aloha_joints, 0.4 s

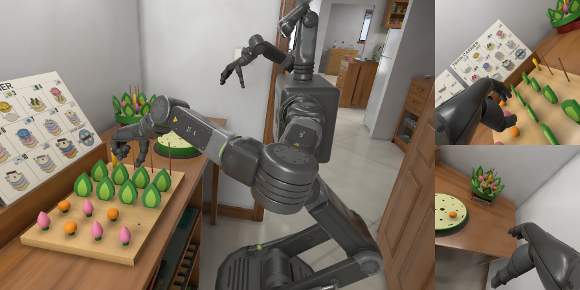R joints 79 109 -37 136 92 -89 52, 282 -412 273, 1 0 -100, 93 -37 0, 96, tips 15 -12 123, 21 106 124, 4 106 125, -13 107 122, -28 104 102. L joints 92 78 -79 117 72 -51 28, 501 313 184, 22 -7 -97, -93 28 -23, 37, tips 15 -21 124, 24 -73 125, 6 -73 126, -10 -40 66, -21 -39 60. Torso joints 250. Base. Camera 186 954 536, 10 -91 -40, -99 -13 5
[1.605, 1.370, -1.381, 2.034, 1.259, -0.894, 0.481, 0.39, 0.015, -0.021, 0.124, 0.024, -0.073, 0.125, 0.006, -0.073, 0.126, -0.010, -0.040, 0.066, -0.021, -0.039, 0.060, 1.372, 1.908, -0.643, 2.377, 1.613, -1.551, 0.901, 1.00, 0.015, -0.012, 0.123, 0.021, 0.106, 0.124, 0.004, 0.106, 0.125, -0.013, 0.107, 0.122, -0.028, 0.104, 0.102, 0.250, 0.000, 0.000, 0.000]

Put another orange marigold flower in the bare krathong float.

[1.445, 1.445, -1.436, 1.869, 1.319, -0.648, 0.271, 0.39, 0.015, -0.021, 0.124, 0.024, -0.073, 0.125, 0.006, -0.073, 0.126, -0.009, -0.041, 0.066, -0.021, -0.039, 0.059, 1.372, 1.908, -0.642, 2.377, 1.613, -1.551, 0.901, 1.00, 0.015, -0.012, 0.123, 0.021, 0.106, 0.124, 0.004, 0.106, 0.125, -0.013, 0.107, 0.122, -0.028, 0.104, 0.102, 0.250, 0.000, 0.000, 0.000]
